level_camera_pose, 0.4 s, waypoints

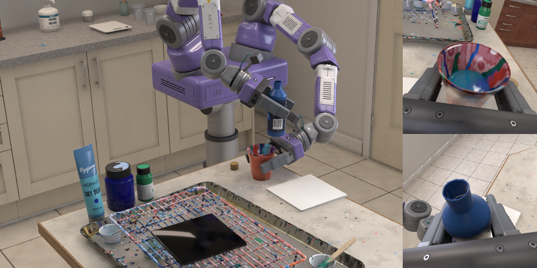R 195 601 1644, 82 49 -29, -34 1 -94, 50. L 123 770 1687, -88 26 -40, -42 0 91, 74. Camera 819, -2 37 93, 100 4 0
R549650661582549471466501406050 L531693672412526460458500591074

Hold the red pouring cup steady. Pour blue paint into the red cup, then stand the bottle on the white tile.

R560663651589545501502500400046 L531693672412526460458500591073
